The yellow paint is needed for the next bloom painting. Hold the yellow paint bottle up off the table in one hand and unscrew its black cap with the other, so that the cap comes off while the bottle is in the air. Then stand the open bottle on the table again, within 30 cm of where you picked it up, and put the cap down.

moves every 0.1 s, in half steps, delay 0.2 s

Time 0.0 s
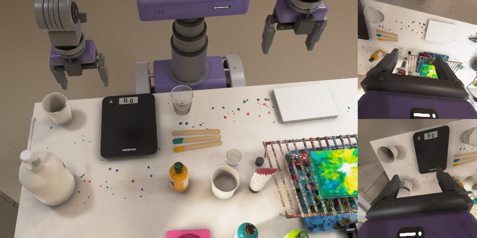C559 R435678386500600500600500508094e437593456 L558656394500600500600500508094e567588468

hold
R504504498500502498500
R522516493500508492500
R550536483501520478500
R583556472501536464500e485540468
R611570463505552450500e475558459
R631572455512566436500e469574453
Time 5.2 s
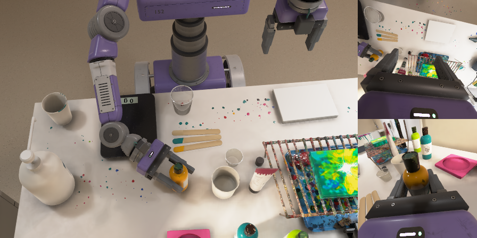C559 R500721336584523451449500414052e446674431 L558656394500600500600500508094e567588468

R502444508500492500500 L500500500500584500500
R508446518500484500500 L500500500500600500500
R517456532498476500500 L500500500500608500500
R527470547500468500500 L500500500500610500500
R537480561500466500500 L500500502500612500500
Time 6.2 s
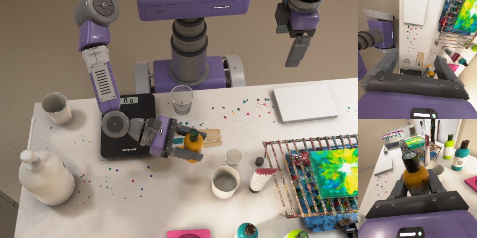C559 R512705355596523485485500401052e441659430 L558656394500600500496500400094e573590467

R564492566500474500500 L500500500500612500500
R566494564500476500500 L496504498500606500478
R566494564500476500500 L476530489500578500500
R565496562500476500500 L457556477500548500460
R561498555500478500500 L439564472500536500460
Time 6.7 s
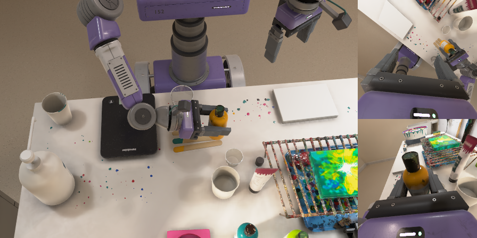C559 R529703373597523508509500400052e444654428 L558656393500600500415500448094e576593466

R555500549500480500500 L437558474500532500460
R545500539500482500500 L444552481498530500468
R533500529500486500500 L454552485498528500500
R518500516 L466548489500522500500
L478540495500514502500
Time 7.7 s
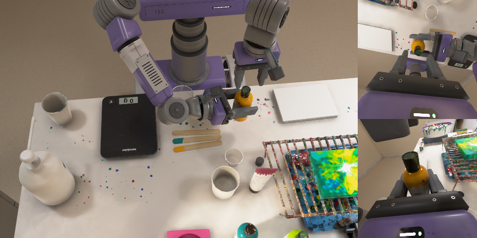C559 R545703388593523528529500404052e455653427 L539679386500600500401500487048e570604452

L500518500
L498536500500500500489
L498546500
L498548500
L500538500
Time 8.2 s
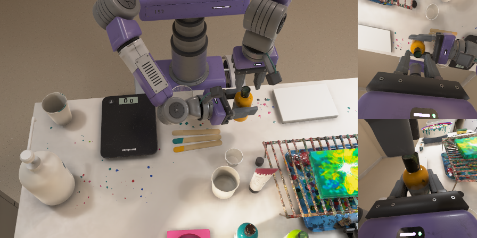C559 R545703388593523528529500404052e455653427 L539684386500600500401500488037e570606451

L500522500
L500510500
hold
hold
L500498500500500500463
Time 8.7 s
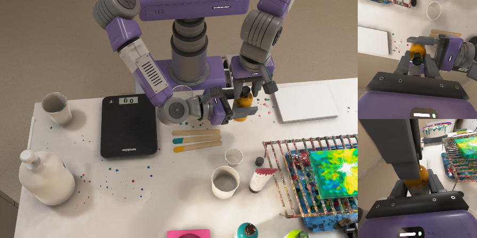C559 R545703388593523528529500404052e455653427 L539691386500600500401500488037e570609449

hold
hold
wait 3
L500500500500496500500
L500500500500478500500
R500500500500504500500 L500500500500456500500
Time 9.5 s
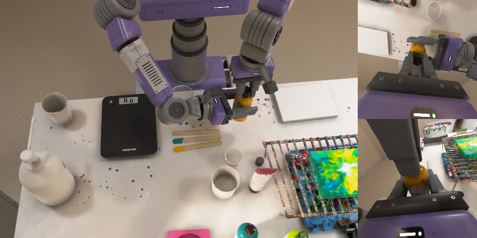C559 R545703388593523528529500404052e455653427 L539691386500600500401500488024e570609449

R500500498500510500500 L500500500500426500500
R500498498500512500500 L500498500498402500500
R500498498500512500500 L500498500498392500500
R500500498500512500500 L500500500500392498500
R500500496500512500500 L500500500500392498500
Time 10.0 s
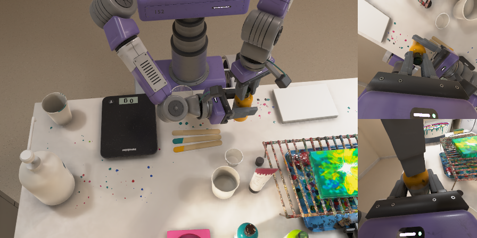C559 R545703388594523524524500403052e453652427 L539691386500600500419500441024e568607450

R500498496500514500500 L500500500500392498500
R500498496500514500500e472500503 L500498500500392500500
R500500496500514500500 L500500500500392500500
R500500496500516500500 L500500500500392498500
R500498496500516500500 L500498500500392498500
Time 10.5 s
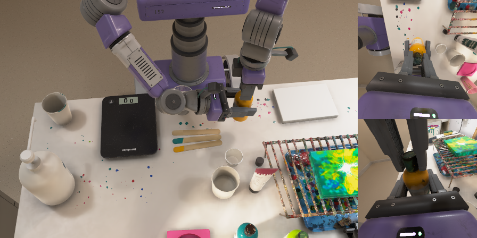C559 R545703387597523512513500401052e447651428 L539691386499600500506500400024e562603451

R498498496500516502500 L500498502500392500500
R500500496500518502500 L500500502500392500500
R500500496500518500500 L500500500502392498500
R498500496500518500500 L498500500502392498500
R498500496498518500500 L500500500500392500500
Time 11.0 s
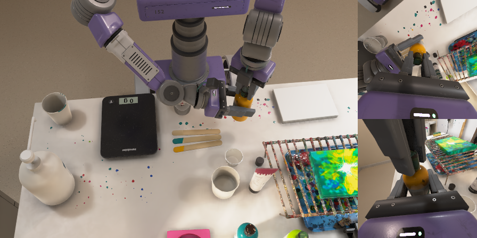C559 R546703386597523497497500400052e440651429 L539691386499600499587500451024e556600452

R500500496498518502500 L500500502500392500500
R500500496498516502500 L502500502502392500500
R498500496498516500500 L500500500502392500500
R500500496498516500500 L500500500502392500500
R498498496498516500500 L500498502502394500500
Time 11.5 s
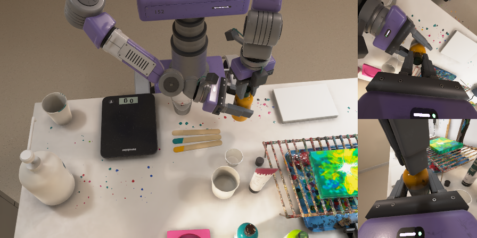C559 R545703385595524482481500402052e433656432 L539691386500600499588501547024e549599453

R500498498498516498500 L498498502502394500500
R498498498498516498500 L498500502502392500500
R498500496498516498500 L498500500500392500500
R500498496498514500500 L500498500500392500500
R500498498498514500500 L500498500500392500500
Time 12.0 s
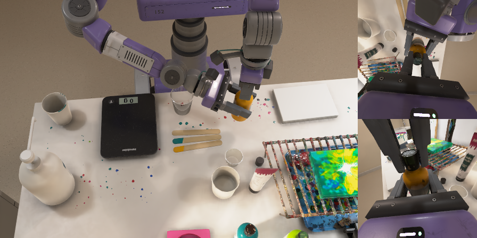C559 R545704384592524467466500406052e427668436 L539691386500600500509500600024e541599453

R500498498498512498500 L500498500500392500500
R498500498498510498500 L498498500500392500500
R498500498500510500500 L500498500500396502500e478506499
R498500498500508500500 L500498500500410502500
R500498500500506500500 L502498500500428500500
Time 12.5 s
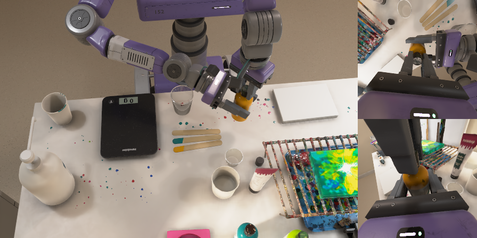C559 R545703383587523457456500410052e427682441 L539690386501600500421501562024e532600454

R500500500500504500500 L500496500500460500500
R500500500 L500496500500486500500
hold
hold
hold
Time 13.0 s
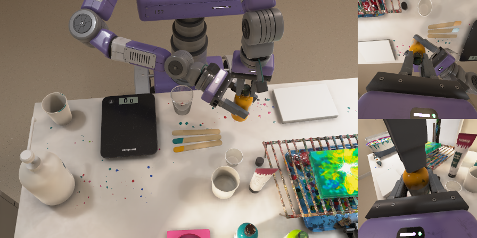C559 R544703383585523452451500413052e427687444 L538689386500600500401500514024e529601454

L500490500
L500480500
L500470500
R498498498 L502466504
R484494482500504500500 L514478516500504500500
R467492463500508500500 L525500531502506500500
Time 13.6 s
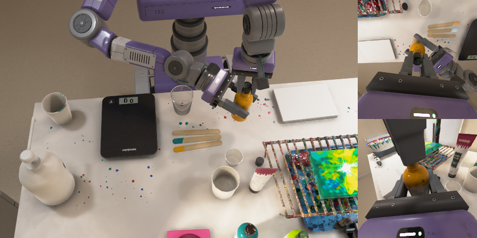C559 R544703383585523452451500413052e427687444 L538686386500600500401500513024e529599455

R447492445500514500500 L527534529500506500500
R434494432500516500500 L524562519500508500500
R424500424500518500500 L518578510
R424508424500518500500 L514582504500506500500
R428518428500516498500 L510582502500506500500
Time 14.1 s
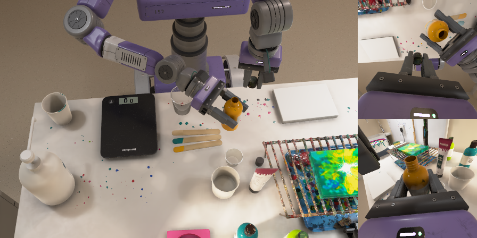C559 R534702372580523445444500417052e424684444 L544690391500600500402500518024e532597457

R430528430500516500500 L510580500500506500500
R432540430500520500500 L508580498
R440548434500520500500 L506580498500504500500
R455554453500518500500 L506580498498506500500
R473552471500514500500 L506578498498506500500
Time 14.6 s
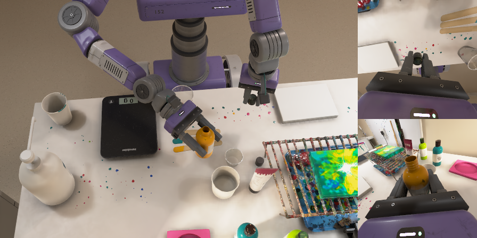C559 R515708352570523433431500428051e422682444 L547712392500600501403500523024e533606449

R488542488 L506568500
R496528496 L504556500500502500500
R500518500 L500540500
R500510500 L500526500
L500514500
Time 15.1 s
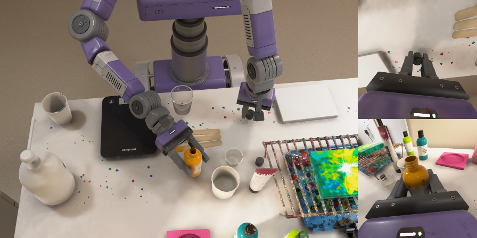C559 R508720344564523426424500435051e426690446 L548731392500600500404500527024e535618442

L500508500
hold
hold
R500502502500500500520 L500502500500500500520
hold
hold
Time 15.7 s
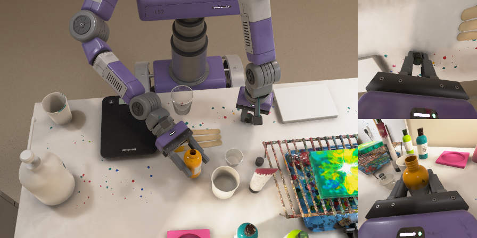C559 R508721344564523426424500435051e427691446 L548735392500600500404500527024e535621441

hold
hold
L500500500
R500498500 L500496500
R492492510 L500482500
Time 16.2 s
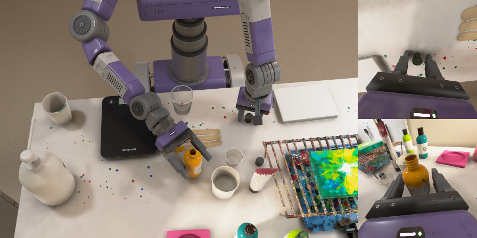C559 R508721345564523426424500435071e427691446 L548735392500600500404500527044e535621441

R481482522 L500462500500500500512
R469470535 L500436500
R463460543 L500418500500500500514
R461454545 L500414500
R463450543 L500420500
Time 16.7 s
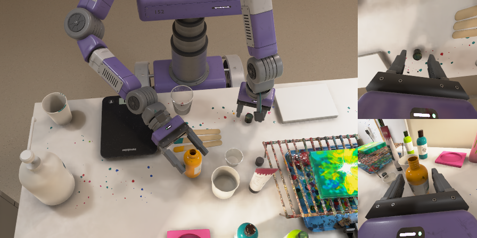C559 R504717349564523426424500435071e421691450 L548727392500600500404500527056e534616443

R467452539 L500440500
R471456531 L500462500
R479464523e472484519 L500484500
R486472516e482490514
R494486508e492494506
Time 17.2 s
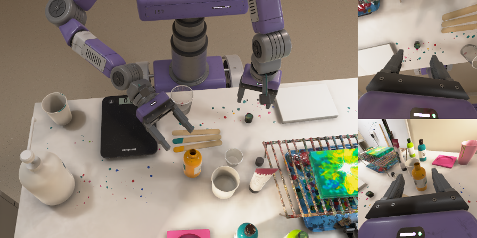C559 R495705360564523426424500435071e407686458 L548709392500600500404500527070e534605450

R498496502 L500500500
hold
hold
R500500500
hold
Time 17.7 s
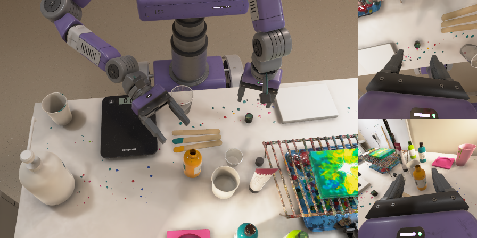C559 R493701362564523426424500435071e405684460 L548709392500600500404500527070e534605450

hold
hold
hold
hold
hold
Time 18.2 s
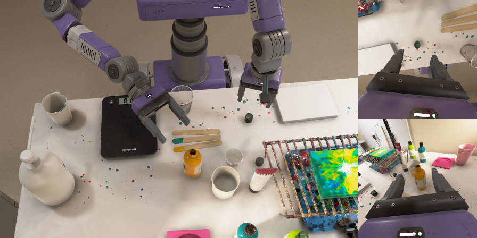C559 R493701362564523426424500435071e405684460 L548709392500600500404500527070e534605450

done
